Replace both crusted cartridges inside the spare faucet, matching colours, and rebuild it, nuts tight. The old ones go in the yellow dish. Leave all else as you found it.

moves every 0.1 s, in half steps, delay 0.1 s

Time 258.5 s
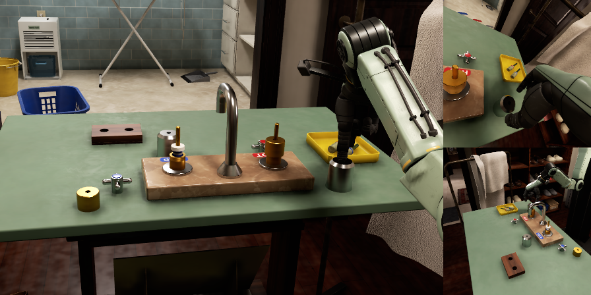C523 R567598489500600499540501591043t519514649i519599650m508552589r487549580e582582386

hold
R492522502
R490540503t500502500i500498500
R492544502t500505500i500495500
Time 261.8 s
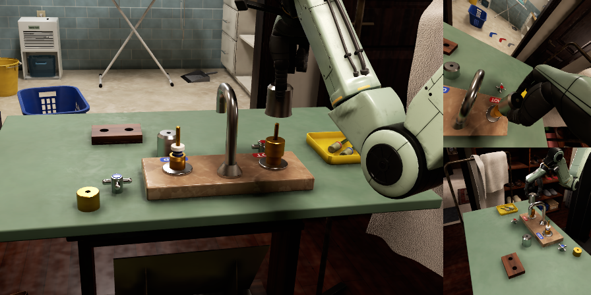C523 R532571497500600500513500599028t519523648i519588650m508554577r487551567e561572409

R496526500
R497550499
R497560499
R497556499
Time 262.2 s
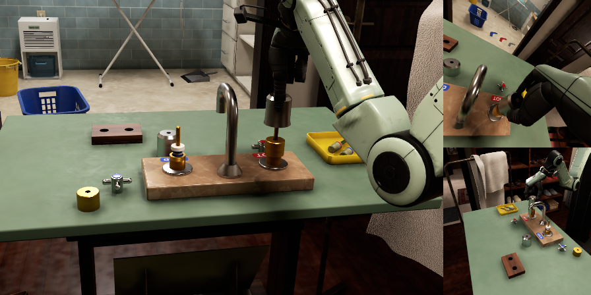C523 R532579497500600499513501599028t519523648i519588650m508554577r487551567e564575405

R497556499
R497554499
R497538499
R497522499
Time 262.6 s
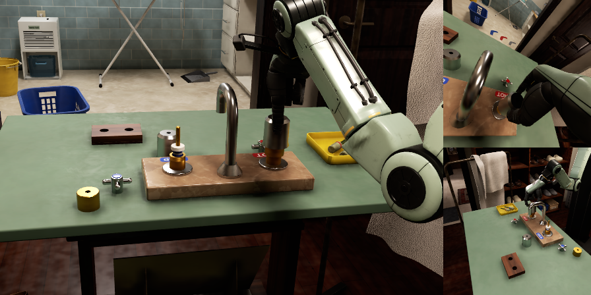C523 R532590497500600499513501599028t519523649i519588650m508554577r487551567e567577401

R496514500
R496512500
hold
R497506499
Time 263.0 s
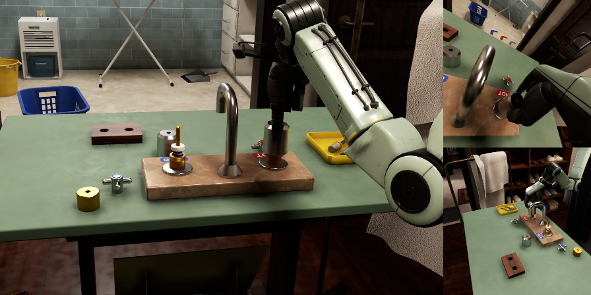C523 R532592497500600500513500599028t519523648i519588650m508554577r487551567e568577400

hold
hold
R496522500
R495538498
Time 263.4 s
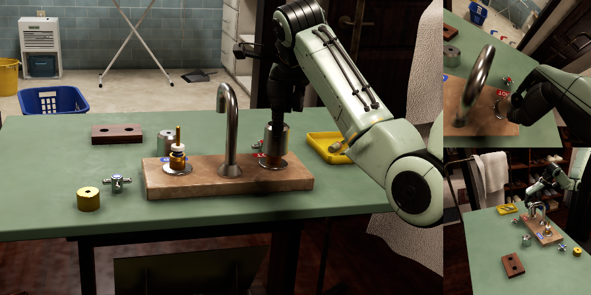C523 R532594497500600500513500599028t519523648i519588650m508554577r487551567e569578399

R496534497
R497520499t500512498i502488498m500500499r500501500
R496512500t500504500i501496500
R496508500t500499500i500501500m500500501r500499500
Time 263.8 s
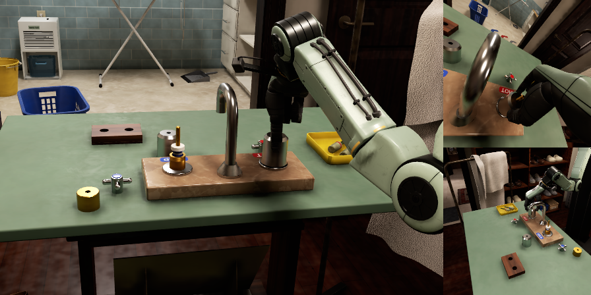C523 R532598497500600499513501599028t519523649i520588650m508554576r487551567e570578397

Rm500500501r500499500
Rt500499500
Ri500501500
Rt500497500i500503500
Rt500493500i500508500m500499503r500499503
Rt500492500i500509500m500500507r500499506
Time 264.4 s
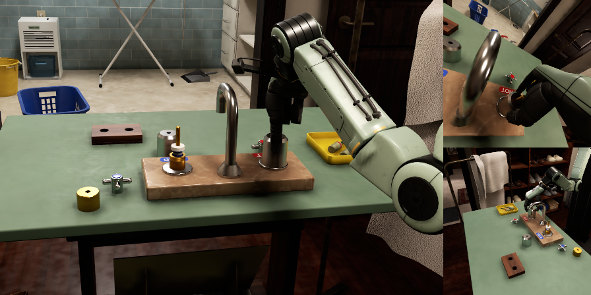C523 R532599497500600500513500599035t519519649i519593650m508553578r487550568e570578397

Ri500506500m500499509r500499506
Rt500498500m500500507r500499507
R497500499t501500500m500500505r500499506
R497476499r500499505
